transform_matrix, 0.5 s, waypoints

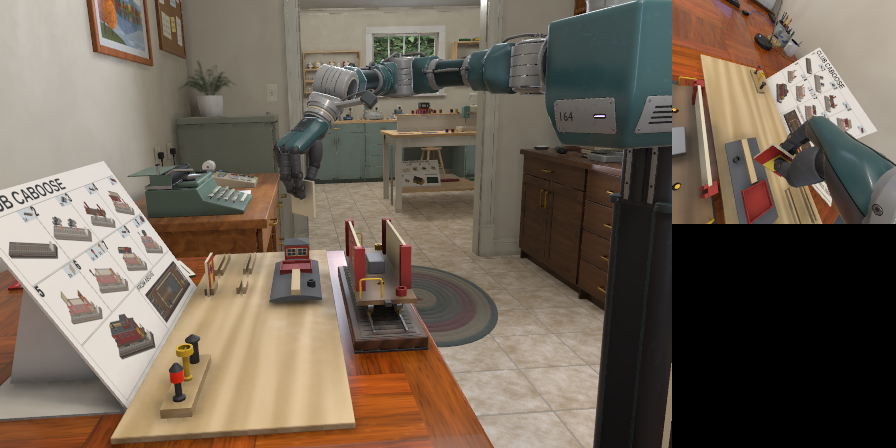R 550 -206 200, 4 -1 -100, 86 51 3, 0, tips 16 39 124, 21 54 126, 7 53 125, -9 40 58, -20 38 54. Base. Camera 764 716 358, -28 -93 -23, -96 29 -3
matrix: -0.504 0.862 0.043 0.550 0.863 0.505 -0.012 -0.206 -0.032 0.031 -0.999 0.200; gripper: 0.000; thumb: 0.016 0.039 0.124; index: 0.021 0.054 0.126; middle: 0.007 0.053 0.125; ring: -0.009 0.040 0.058; little: -0.020 0.038 0.054
base: 0.000 0.000 0.000

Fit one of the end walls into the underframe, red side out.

matrix: -0.911 0.405 0.071 0.452 0.407 0.914 0.006 -0.182 -0.063 0.034 -0.997 0.206; thumb: 0.018 0.064 0.112; index: 0.020 0.039 0.120; middle: 0.005 0.043 0.119; little: -0.020 0.039 0.054
